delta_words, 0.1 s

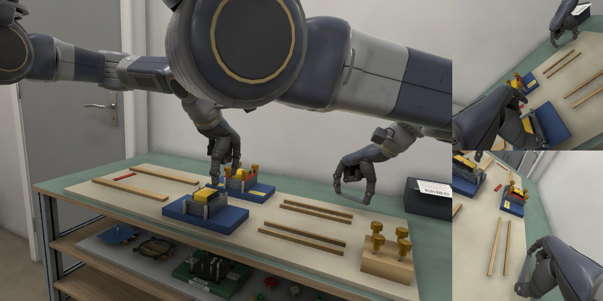R 329 262 701, 0 100 0, -58 0 81, 43, tips 15 8 125, 16 86 125, 7 45 62, -10 42 56, -22 41 51. L 6 204 628, 0 100 0, -48 0 -88, 46, tips 16 -5 124, 15 -88 126, 6 -44 74, -10 -40 66, -22 -39 60. Base. Camera 329, 1 23 97, 100 -4 0

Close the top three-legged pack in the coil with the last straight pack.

R left 2 up 2 tipaway 0 close 15t501521498i501478498m500500500r500500500l500500500 L left 2 away 2 close 1t500500500i500500500m500500500r500500500l500500500 B500500500
